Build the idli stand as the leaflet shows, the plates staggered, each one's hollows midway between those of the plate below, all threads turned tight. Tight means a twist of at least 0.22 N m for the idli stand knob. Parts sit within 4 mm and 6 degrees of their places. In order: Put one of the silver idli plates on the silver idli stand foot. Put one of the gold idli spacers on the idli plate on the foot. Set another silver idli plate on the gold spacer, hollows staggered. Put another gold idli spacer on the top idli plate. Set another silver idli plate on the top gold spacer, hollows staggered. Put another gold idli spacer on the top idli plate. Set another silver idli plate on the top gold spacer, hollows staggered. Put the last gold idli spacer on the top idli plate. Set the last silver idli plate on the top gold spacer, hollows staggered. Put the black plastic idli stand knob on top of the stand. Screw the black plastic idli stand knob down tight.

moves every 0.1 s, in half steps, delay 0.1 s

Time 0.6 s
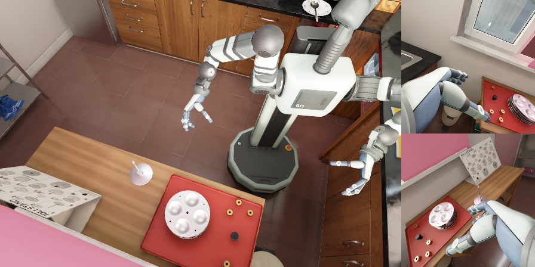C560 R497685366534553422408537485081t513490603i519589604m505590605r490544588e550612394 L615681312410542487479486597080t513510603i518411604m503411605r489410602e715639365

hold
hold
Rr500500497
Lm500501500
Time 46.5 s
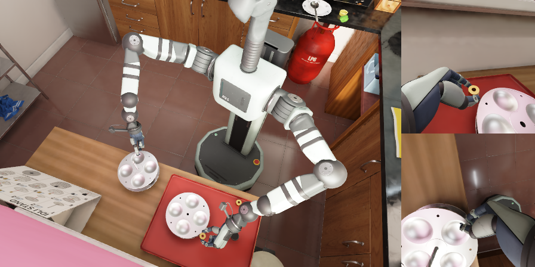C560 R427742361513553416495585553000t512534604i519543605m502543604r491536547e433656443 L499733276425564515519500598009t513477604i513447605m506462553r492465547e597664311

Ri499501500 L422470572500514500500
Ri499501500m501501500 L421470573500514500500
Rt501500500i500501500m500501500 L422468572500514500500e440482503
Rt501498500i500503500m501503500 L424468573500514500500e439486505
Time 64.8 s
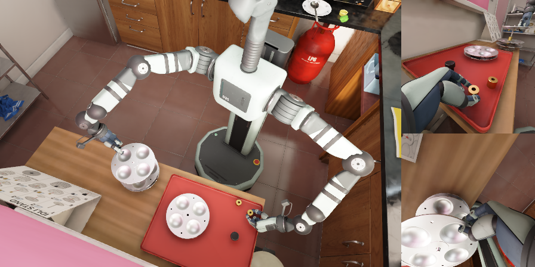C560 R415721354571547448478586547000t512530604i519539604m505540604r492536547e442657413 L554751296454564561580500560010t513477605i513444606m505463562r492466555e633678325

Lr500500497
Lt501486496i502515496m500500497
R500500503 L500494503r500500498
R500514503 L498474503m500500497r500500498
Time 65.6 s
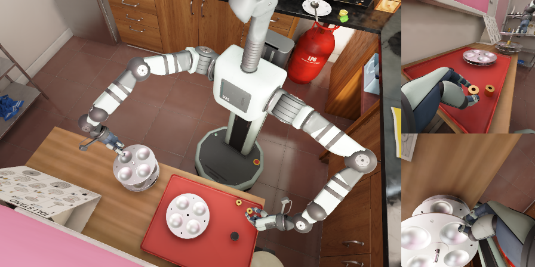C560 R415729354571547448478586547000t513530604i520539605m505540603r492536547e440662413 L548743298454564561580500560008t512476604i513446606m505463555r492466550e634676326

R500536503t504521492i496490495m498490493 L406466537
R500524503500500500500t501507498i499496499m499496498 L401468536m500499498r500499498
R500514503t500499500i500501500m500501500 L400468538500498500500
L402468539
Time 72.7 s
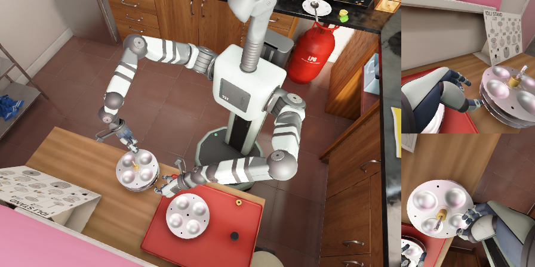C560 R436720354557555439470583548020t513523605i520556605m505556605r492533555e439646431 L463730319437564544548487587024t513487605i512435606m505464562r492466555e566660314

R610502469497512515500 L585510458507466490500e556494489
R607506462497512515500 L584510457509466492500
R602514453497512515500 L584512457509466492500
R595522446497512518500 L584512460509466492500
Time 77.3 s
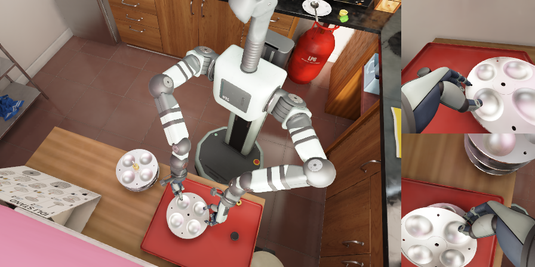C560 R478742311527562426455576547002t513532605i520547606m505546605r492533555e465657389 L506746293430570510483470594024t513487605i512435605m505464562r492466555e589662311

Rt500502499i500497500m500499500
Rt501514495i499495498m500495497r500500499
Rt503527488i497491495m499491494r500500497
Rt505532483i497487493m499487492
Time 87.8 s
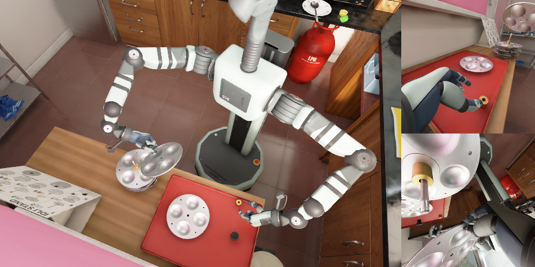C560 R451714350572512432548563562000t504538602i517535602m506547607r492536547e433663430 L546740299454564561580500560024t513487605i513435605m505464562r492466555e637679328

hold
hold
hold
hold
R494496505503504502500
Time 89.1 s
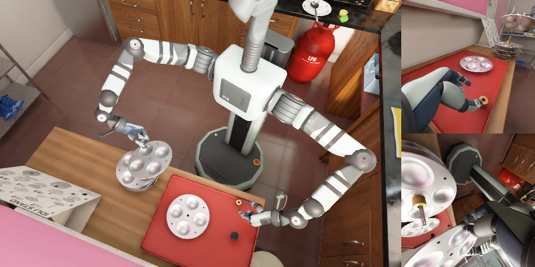C560 R439711356549539422555555563000t504538602i517535602m506547607r492536547e435654436 L546740299454564561580500560024t513487605i513435605m505464562r492466555e637679328

R468488516518522513500
R468488516518522513500
R471488516518522513500
R472490514518522513500
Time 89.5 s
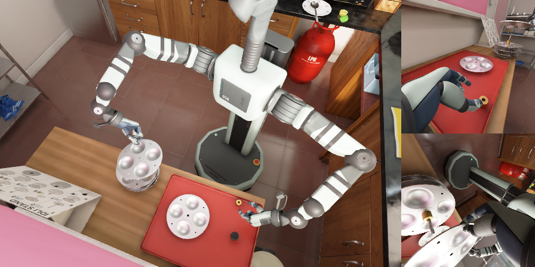C560 R431709359531554422561552560000t504538603i517535602m506547607r492536547e437649437 L546740299454564561580500560024t513487605i513435605m505464562r492466555e637679328

R475490514516520512500
R480492510511514508500
R487494508508510506500
hold
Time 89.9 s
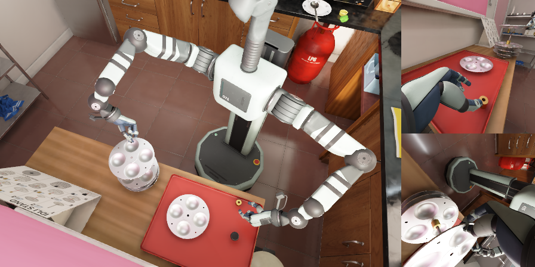C560 R427708361519563425564550558000t504538603i517535602m506547607r492536547e438646437 L546740299454564561580500560024t513487605i513435605m505464562r492466555e637679328

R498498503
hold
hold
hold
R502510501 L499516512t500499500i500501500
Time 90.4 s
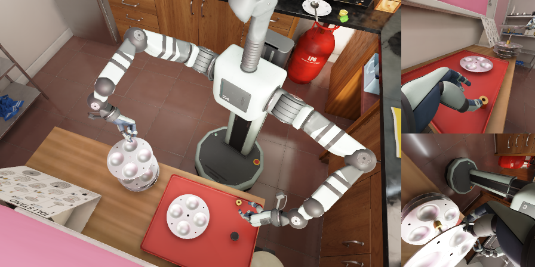C560 R426708361517564425564550558000t504538603i517535602m506547607r492536547e439645436 L546740299454564561580500560024t513487605i513435605m505464562r492466555e637679328

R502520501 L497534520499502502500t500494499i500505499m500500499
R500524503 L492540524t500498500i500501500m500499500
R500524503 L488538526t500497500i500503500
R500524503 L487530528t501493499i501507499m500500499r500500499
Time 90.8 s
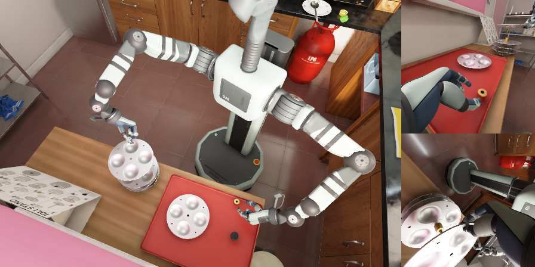C560 R426712361517564425564550558000t504538603i517535602m506547607r492536547e437648436 L545747303454564562581501559020t513483604i513438605m505463562r492466555e634679326

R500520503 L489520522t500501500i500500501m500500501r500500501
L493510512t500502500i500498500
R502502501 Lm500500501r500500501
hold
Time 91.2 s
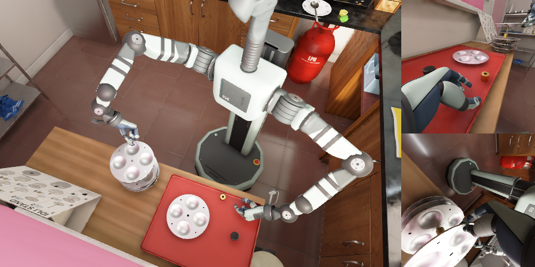C560 R426716361517564425564550558000t504538603i517535602m506547607r492536547e437649436 L543751306454564562581500559019t513483604i513439605m505463563r492466556e632679324

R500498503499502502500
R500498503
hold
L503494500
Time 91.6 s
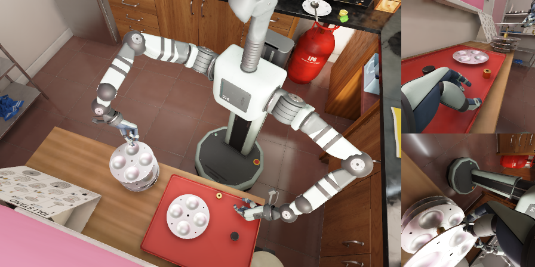C560 R426716361516564425565551557000t504538603i517535602m506547607r492536547e436649437 L543751306454564562580501559020t513484604i513438605m505463563r492466556e632679324

L509484492
L515474483
L521464475
L525460473
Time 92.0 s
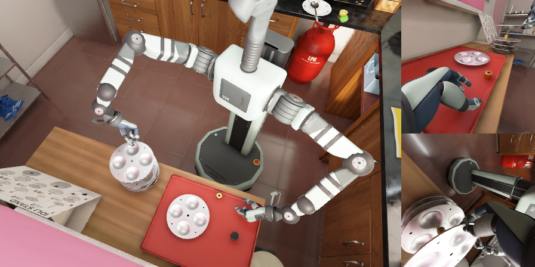C560 R426716361516564425565551557000t504538603i517535602m506547607r492536547e436649437 L545747303454564562580501559020t513484604i513438605m505463563r492466556e635679327

L521464478
L515472483
L509484492
hold
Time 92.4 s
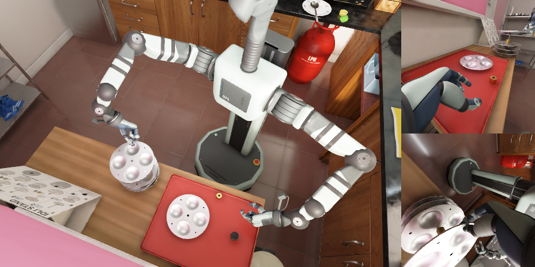C560 R426716361516564425565551557000t504538603i517535602m506547607r492536547e436649437 L549740298454564561580501560020t513484604i513438605m505463563r492466556e637680329

hold
hold
L487500508t500502500i500497500
L469500512
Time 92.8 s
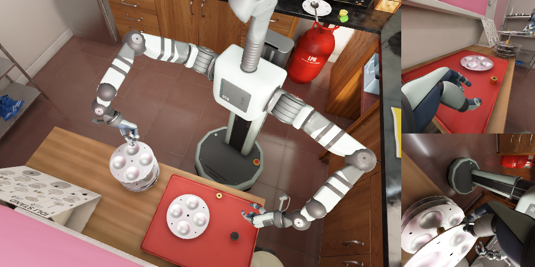C560 R426716361516564425565551557000t504538603i517535602m506547607r492536547e436649437 L548741299454564561580501559021t513484604i513437605m505463563r492466556e637679328

L453498517t500502500i500498500
L442498522501500498500
L441500523e464486471
L445500521
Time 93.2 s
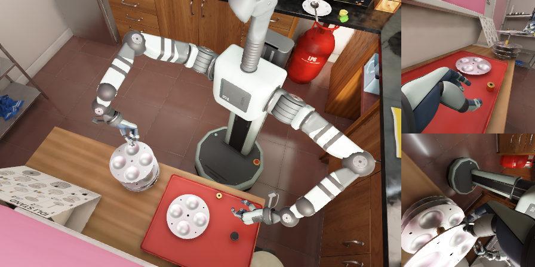C560 R426716361516564425565551557000t504538603i517535602m506547607r492536547e436649437 L538741302455564562581500559024t513486604i513435605m505463563r492466556e632676324

L458500516
L472498511
L488498506
L498498503
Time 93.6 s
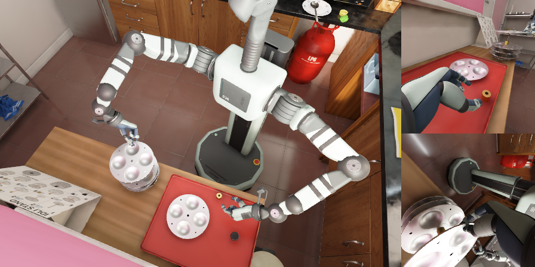C560 R426716361516564425565551557000t504538603i517535602m506547607r492536547e436649437 L529741305455564562581500559024t513486604i513435605m505463563r492466556e625674319

hold
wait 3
L503498500498500499500
hold
hold
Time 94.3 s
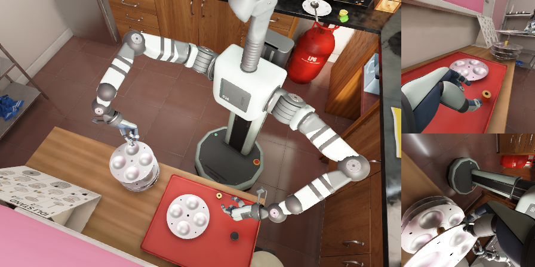C560 R426716361516564425565551557000t504538603i517535602m506547607r492536547e436649437 L529741305455565562581500559024t513486604i513435605m505463563r492466556e625674320

hold
L492514514t500498500i500503500
L482528524500498500500t500496500r500500499
L475532531t500498500i500500501
L473532533t500498500i500501500
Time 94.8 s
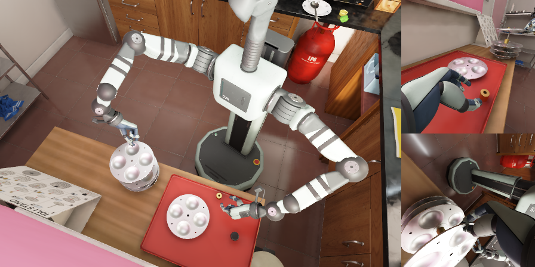C560 R426716361516564425565551557000t504538603i517535602m506547607r492536547e436649437 L527744307455565561580500560021t513484604i513437605m505463563r492466556e623675318

L479528529t500501500
L486520522i500501500
L493510512
hold
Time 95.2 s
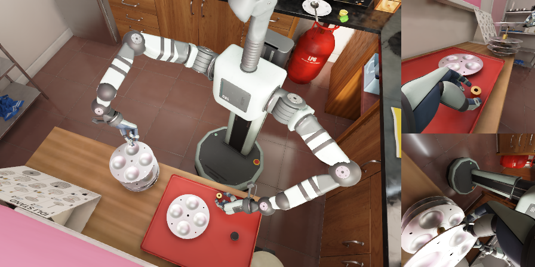C560 R426716361516564425565551557000t504538603i517535602m506547607r492536547e436649437 L523750313455564561580499560020t513484604i513438605m505463562r492466555e618676315

L502498501
hold
hold
R500500503498498499500 L499500504t500499500i500502500
R500502503 L498500506t500495500i500506500
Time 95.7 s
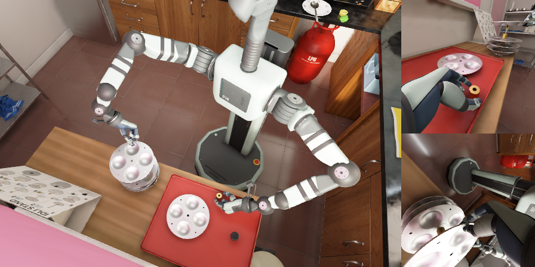C560 R426716361517564425564551557000t504538603i517535602m506547607r492536547e436649437 L522751313454564561580500560021t513484604i513438606m505463562r492466555e618677315

R502506501
R502508501 Li500506500
R500508503 Lt500496500i500506500
R500508503 Lt500496500i500506500
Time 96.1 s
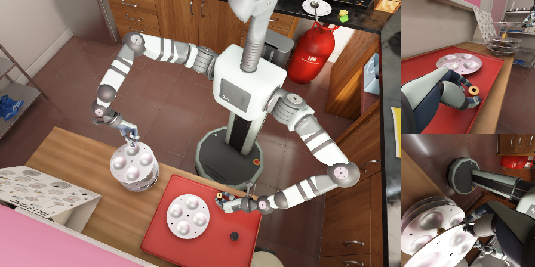C560 R426718361517564425564551557000t504538603i517535602m506547607r492536547e436650436 L522751314454564561580500560012t513479604i513444606m505463562r492466555e617677315

R500508503 Lt500496500i500507500
R503508502 Lt500497499i500505498
Lt501492498i502510497m500500498r500500499
Lt501486496i502514495m500500497r500500497
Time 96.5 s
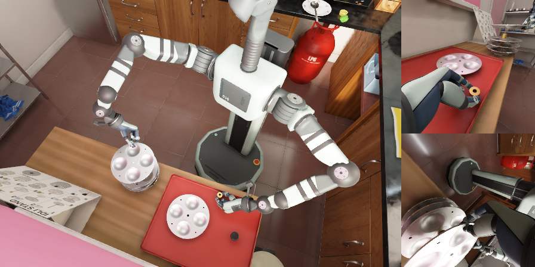C560 R426720361517564425564551558000t504538603i517535602m506547607r492536547e436651436 L522751314454564561580500560011t513479605i513447606m505463562r492466555e617677315

R500498503 Lt501485496
Lt501484496i502514495m500500497
Lt500493498i501507498m500500497r500500498
Lt500495499r500500498
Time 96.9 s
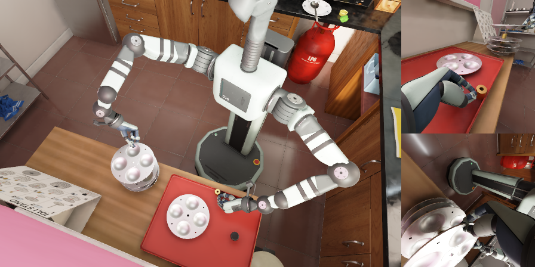C560 R426720361517564425564551558000t504538603i517535602m506547607r492536547e436651436 L522751314454564561580500560000t513467602i515458603m505463558r492466552e617677315

Lt499506503i499494503m500500504r500500504
Lt499502503i499497503
Lt500500502i500499502r500500504
Lt500495500i500504500
R500504503 L503494500500502500500t500501500i499497500
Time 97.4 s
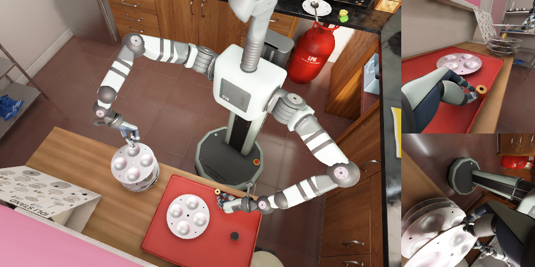C560 R426720361517564425564551558000t504538603i517535602m506547607r492536547e436651436 L522751314454564561580500560000t512469605i514455606m505463562r492466555e617677315

R500518503 L508482493500510500500t500505500i499491500
R502532501 L511472486500518500500t500510500i499488500
R503536502 L509470482500526500500t500511500i499485500
R500532503t515520491i499494496m498484490 L506474485500532500500t500512500i499487500
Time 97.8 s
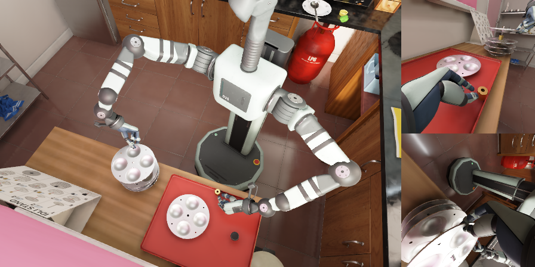C560 R426724361517563425564551557000t504538603i517535602m506546606r492536547e434654436 L524747312460564566585500552006t512474605i513448606m505463562r492466555e616674315

R500522503t504505499i500499499m499496498 L498484493500534500500t500509500
R502514501t500500499i500501500m500501500 L490494500500536500500i500496499
Rt501499500 L488500503500536500500
R500500503499498504500i500501500m500501499 L486500505500536500500
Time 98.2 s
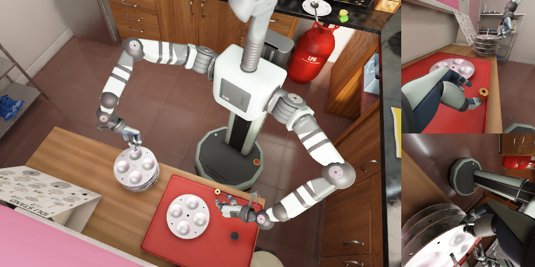C560 R426729361517564425564551558000t502536602i517536602m506548607r492536547e434656436 L523744310479564574596499528021t512484605i512437606m505463562r492466555e606672311

R500496503494492515500t502499500i500501500 L486500505500536500500
R500494503488486523500t502497500i500504500m500503499 L486500505500536500500
R500494503487484528500t506491501i501512502m500506499r500499503 L486500505500536500500
R498496503486482529500t509488502i501518503r500498505 L486500505500536500500
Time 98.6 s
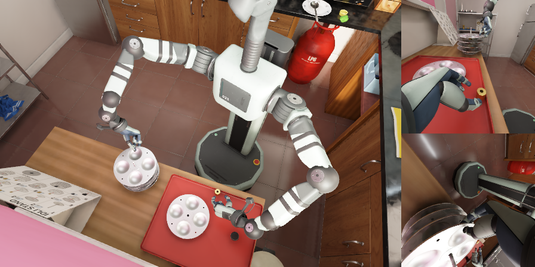C560 R426729361515561422553561559000t503534602i517539602m506550606r492536547e434653439 L520745311500564577600500501022t512485605i513437605m505463562r492466555e592673309

R498496503485482531500t508490502i502516503m499503500r500498506 L486500505500536500500
R499496504486482529500t504496501i502507502r500499505 L488502509500534500500
R500494510490486520500r500499504 L492506514500530500500
R501492518494490515500t501501500 L497512518500522500500
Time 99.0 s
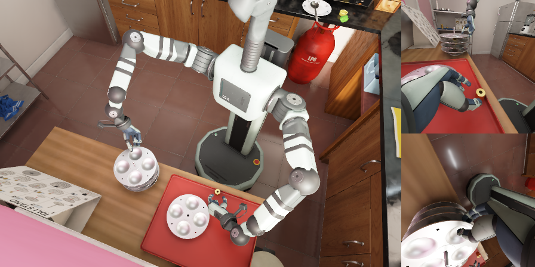C560 R425728362513556418530576557019t512524605i520555605m505555606r492534553e435651443 L518745312520564574597500474022t512485605i513437605m505463562r492466555e579676309

R501490526493490517500i500499500 L502518521500512500500
R500486530490488520500 L508520523
R498484533489488522500 L511520523
R497480535488488523500t500498500i500501500m500501500 L509516519499500502500
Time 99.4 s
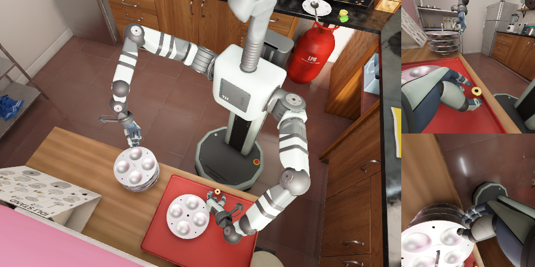C560 R424726367512553416515583554017t513525604i520554605m505554606r492533555e436649453 L519750317526564572594500467022t512485605i513437605m505463562r492466555e577677309

R497474535491488523500 L504508511
R497470530493488520500 L502502504
R498476523495492514500
R500484517496494509500
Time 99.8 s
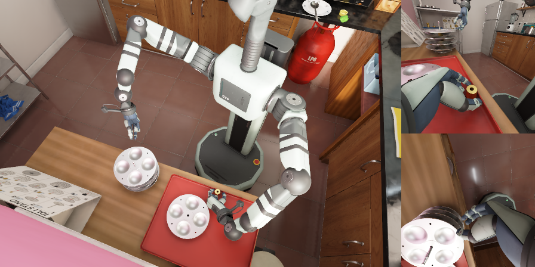C560 R424721374512549414497587549020t512523604i520555605m505555606r492533555e437649463 L519751318526564572594500467022t512485605i513437605m505463562r492466555e578677309

hold
hold
hold
L499500502t500495500i500502500
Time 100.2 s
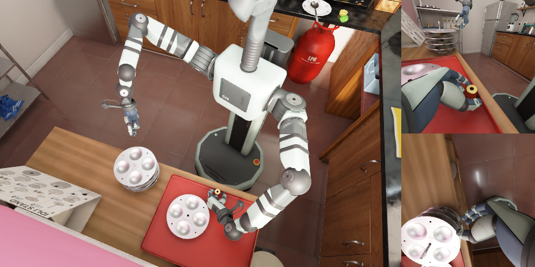C560 R423719375512548413493587548020t512523604i520555605m505555606r492533555e438649464 L519751318526564572594500467022t512485605i513437605m505463562r492466555e578677309

L497500500t500493500i500505500
L497500500t500493500
L500500500501500498500t500494500i500505500
R502498501 Lt500495500i500505500
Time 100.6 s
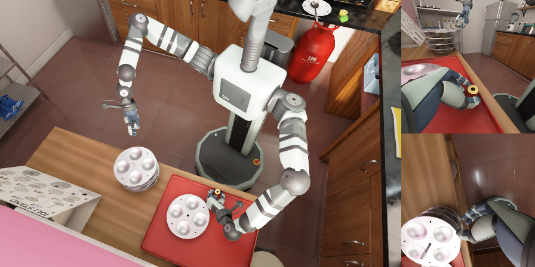C560 R424719375512549413493587548020t512523604i520555605m505555606r492533555e438649464 L518752318526564572594500467014t512478605i513441605m505463562r492466555e577678309

L502498501t500496500i500505500
Lt500500499i500505500
Lt501495498i501505499
Lt501489497i501509497m500500498r500500498
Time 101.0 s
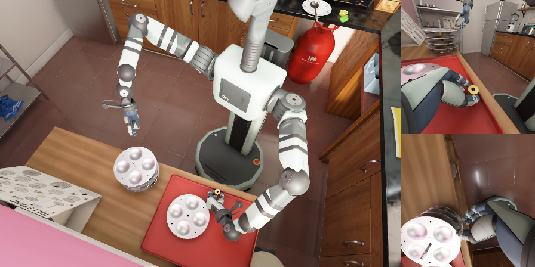C560 R423719375512549413493587548020t512523604i520555605m505555606r492533555e438649464 L518752318526564572594499467010t512477605i512444606m505463562r492466555e577678309

Lt502483495i502513495m500500497
Lt502485496i502512496r500500497
Li502513496m500500497
Lr500500498
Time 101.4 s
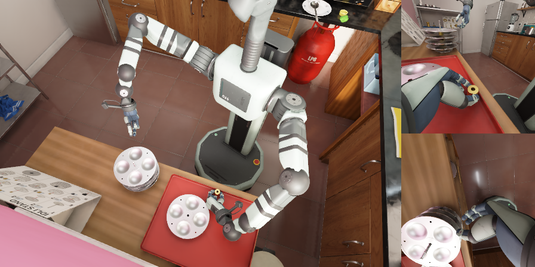C560 R423719375512549413493587548020t512523604i520555605m505555606r492533555e438649464 L518752318526564572594499467008t513475604i513445605m506463560r492466553e577678309

Lm500500497r500500498
L502496501
L500476503m500500497r500500498
L492456504499498502500
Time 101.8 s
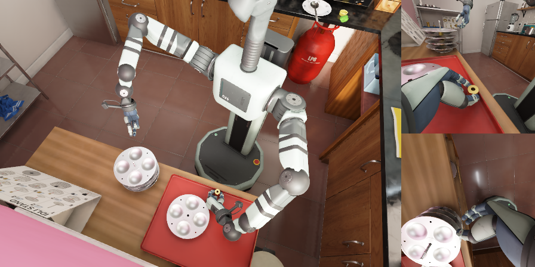C560 R423719375512549413493587548020t512523604i520555605m505555606r492533555e438649464 L518751318526564572594499467008t513475604i513445605m506463557r492466551e577678309

L467446511499490502500t501485495m500500498r500500498
L440444518500480500500
L417450521500474500500m500499498r500499498
L408456524500472500500
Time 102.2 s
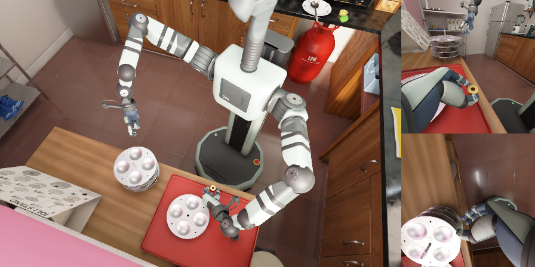C560 R424719375512548413493587548020t512523604i520555605m505555606r492533555e438649464 L509740321518564574597500477008t513475604i513445605m506463554r492466549e578671309

L407458526500472500500
L407458526500472500500
L408460524499470502500t501486496r500499499
L407460526499470502500
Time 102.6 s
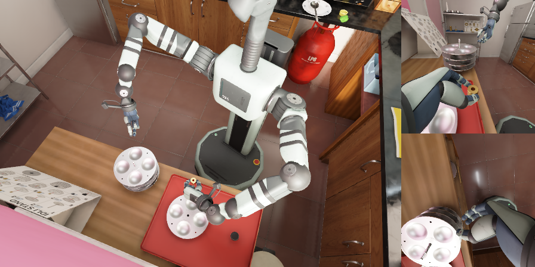C560 R423719375512549413493587548020t512523604i520555605m505555606r492533555e438649464 L487731326502564577600499497008t513474604i513445605m506462553r492465548e572669311

L407458526500470500500e464498508
L407458526500470500500e457498511
L408460524499470502500
L407458526499472502500
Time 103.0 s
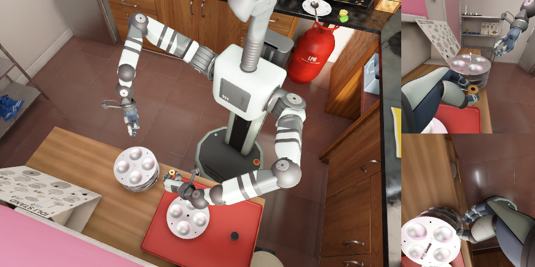C560 R423719375512549413493587548020t512523604i520555605m505555606r492533555e438649464 L466722332485564575598499520008t513475604i513445605m506462553r492464547e563667313

L408458527499472502500
L409460525499470502500
L411460524499470502500
L418464524499474502500
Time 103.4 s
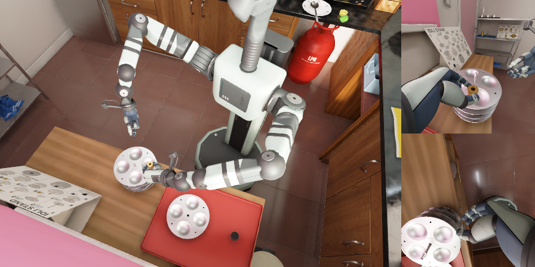C560 R423719375512548413493587548020t512523604i520555605m505555606r492533555e438649464 L444714338469564570592500540008t513475604i513445605m506462553r492464547e550663320

L437480518500480500500
L460496510500486500500
L484502505
hold
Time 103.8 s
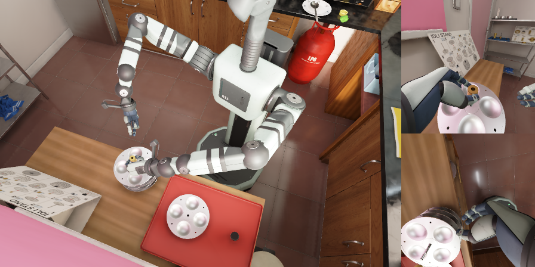C560 R423719375512548413494587548020t512523604i520555605m505555606r492533555e438649464 L431711341460564566586500552008t513475604i513445605m506462553r492464547e542663325

hold
hold
hold
hold
L501502498
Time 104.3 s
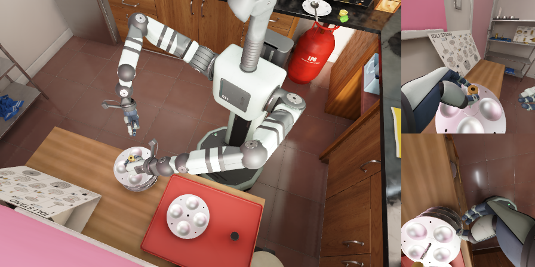C560 R423719375512548413493587548020t512523604i520555605m505555606r492533555e438649464 L431711341460564566585500552008t513475604i513445605m506462553r492464547e542663325

L500506497
L500508497
L500508500
L501508498
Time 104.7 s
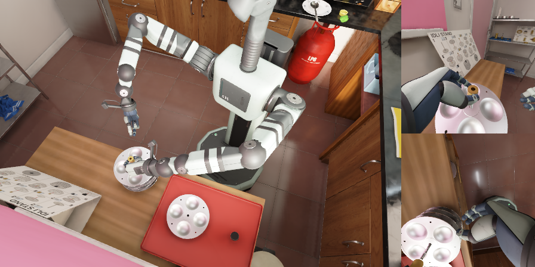C560 R423719375512548413493587548020t512523604i520555605m505555606r492533555e438649464 L431712340460564566586500552008t513475604i513445605m506462553r492464547e541665326

L503508500
L504508501
L504510501
L504496501
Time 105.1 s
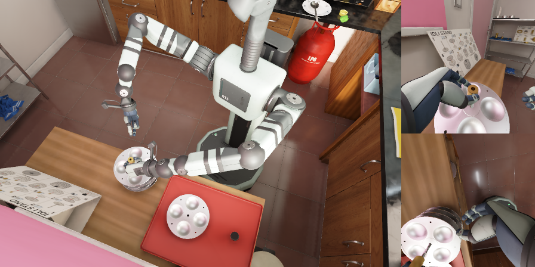C560 R423719375512548413493587548020t512523604i520555605m505555606r492533555e438649464 L430714340460564566585500552008t513474604i513445605m506462553r492464547e541666325

L503496502t498486496r500499500
hold
hold
hold
